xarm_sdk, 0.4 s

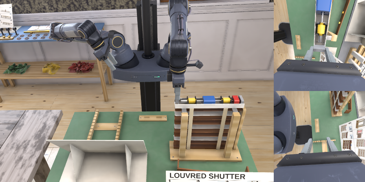R 390 -158 404, 0 47 -88, 100 0 0, 50. L 591 152 364, 0 0 -100, 100 0 0, 40. Base. Camera 1456 75 1019, -80 -9 -59, -7 100 -7
right.set_servo_cartesian([390.2, -157.9, 403.8, 179.7, -27.9, 90.2])
right.set_gripper_position(383)
left.set_servo_cartesian([590.7, 152.2, 363.8, 179.9, -0.1, 89.9])
left.set_gripper_position(306)
base.move(0.0, 0.0, 0.0)

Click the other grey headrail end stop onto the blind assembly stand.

right.set_servo_cartesian([390.3, -157.9, 403.8, 179.7, -27.9, 90.2])
left.set_servo_cartesian([592.1, 152.4, 355.4, 180.0, -0.1, 89.9])
left.set_gripper_position(4)
base.move(0.0, -0.2, 0.0)
